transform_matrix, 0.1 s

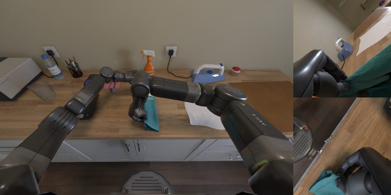R 360 11 999, 0 -51 -86, 3 86 -51, 1, tips 16 42 122, 21 58 125, 4 57 124, -13 53 122, -28 55 109. L 605 31 1010, 24 -50 -83, -9 84 -54, 0, tips 14 -37 125, 18 -53 126, 3 -53 126, -13 -47 122, -28 -49 110. Base. Head 0 48. Camera 73 1 1480, 67 0 -74, 0 -100 0
right matrix: -0.999 0.033 0.003 0.360 0.026 0.861 -0.508 0.011 -0.019 -0.508 -0.861 0.999; gripper: 0.001; thumb: 0.016 0.042 0.122; index: 0.021 0.058 0.125; middle: 0.004 0.057 0.124; ring: -0.013 0.053 0.122; little: -0.028 0.055 0.109
left matrix: -0.967 -0.087 0.241 0.605 -0.201 0.840 -0.504 0.031 -0.159 -0.536 -0.829 1.010; gripper: 0.000; thumb: 0.014 -0.037 0.125; index: 0.018 -0.053 0.126; middle: 0.003 -0.053 0.126; ring: -0.013 -0.047 0.122; little: -0.028 -0.049 0.110
base: 0.000 0.000 0.000
head: -0.001 0.836

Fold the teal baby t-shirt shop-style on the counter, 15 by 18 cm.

right matrix: -0.999 0.032 0.002 0.359 0.025 0.837 -0.546 0.027 -0.019 -0.546 -0.838 0.985; gripper: 0.000; thumb: 0.017 0.055 0.117; index: 0.021 0.047 0.121; middle: 0.005 0.053 0.123; ring: -0.013 0.054 0.122; little: -0.027 0.055 0.109
left matrix: -0.967 -0.076 0.243 0.605 -0.199 0.821 -0.535 0.047 -0.159 -0.566 -0.809 0.995; thumb: 0.017 -0.064 0.115; index: 0.019 -0.037 0.120; middle: 0.004 -0.045 0.122; ring: -0.013 -0.048 0.122
head: -0.004 0.834
